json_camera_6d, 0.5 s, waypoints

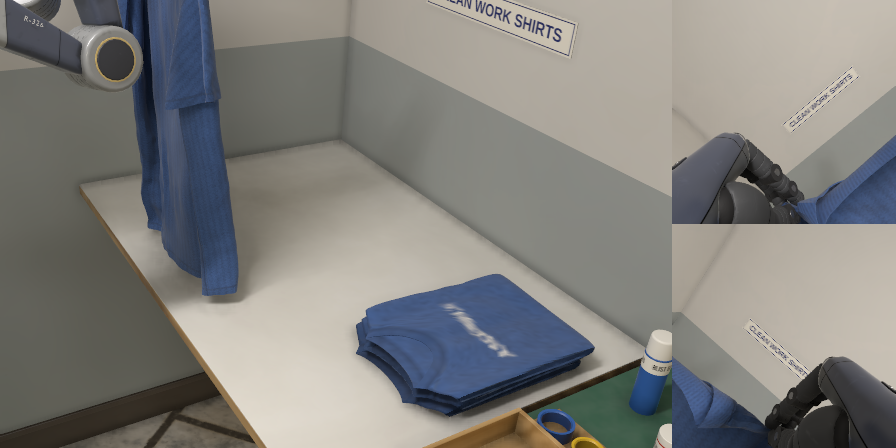R -220 -458 1250, 25 68 69, 69 -62 37, 0, tips 15 40 125, 24 50 126, 6 51 125, -10 43 56, -22 42 51. L -349 -560 1418, 31 74 60, -85 50 -17, 0, tips 14 -39 125, 25 -48 125, 6 -50 126, -10 -43 56, -22 -42 51. Base. Camera 1692, 7 -88 -47
{"right": {"position": [-0.220, -0.458, 1.250], "rotation": [-0.678, -0.389, 0.624, 0.693, -0.621, 0.366], "gripper": 0.000, "thumb": [0.015, 0.040, 0.125], "index": [0.024, 0.050, 0.126], "middle": [0.006, 0.051, 0.125], "ring": [-0.010, 0.043, 0.056], "little": [-0.022, 0.042, 0.051]}, "left": {"position": [-0.349, -0.560, 1.418], "rotation": [0.423, 0.458, -0.782, -0.851, 0.498, -0.168], "gripper": 0.000, "thumb": [0.014, -0.039, 0.125], "index": [0.025, -0.048, 0.125], "middle": [0.006, -0.050, 0.126], "ring": [-0.010, -0.043, 0.056], "little": [-0.022, -0.042, 0.051]}, "base": [0.000, 0.000, 0.000]}

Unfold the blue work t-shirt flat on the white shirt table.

{"right": {"position": [-0.268, -0.448, 1.221], "rotation": [-0.684, -0.389, 0.617, 0.697, -0.599, 0.395], "gripper": 0.000, "thumb": [0.020, 0.081, 0.102], "index": [0.018, 0.030, 0.115], "middle": [0.004, 0.032, 0.113], "ring": [-0.010, 0.044, 0.056], "little": [-0.021, 0.042, 0.052]}, "left": {"position": [-0.395, -0.549, 1.390], "rotation": [0.425, 0.453, -0.784, -0.858, 0.479, -0.188], "gripper": 0.000, "thumb": [0.021, -0.079, 0.102], "index": [0.017, -0.029, 0.115], "middle": [0.003, -0.030, 0.113], "ring": [-0.011, -0.043, 0.056], "little": [-0.021, -0.041, 0.052]}, "base": [0.000, 0.000, 0.000]}
